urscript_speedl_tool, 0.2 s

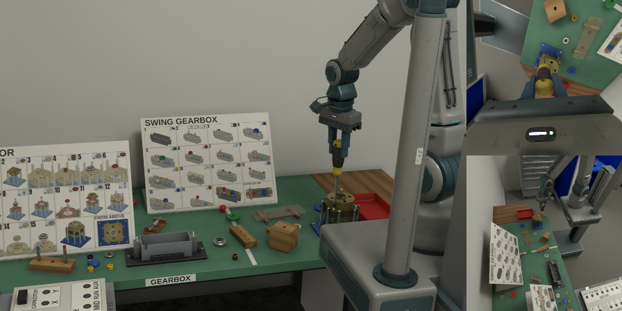R 300 574 1533, 5 100 4, -63 0 77, 31. Base. Camera 846, 1 36 93, 100 -2 0

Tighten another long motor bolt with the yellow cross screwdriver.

speedl(in_tool([-0.002, -0.005, 0.003, -0.14, 0.05, -2.03]), a=5)
rq_move(204)
set_base([0.000, 0.000, 0.00])
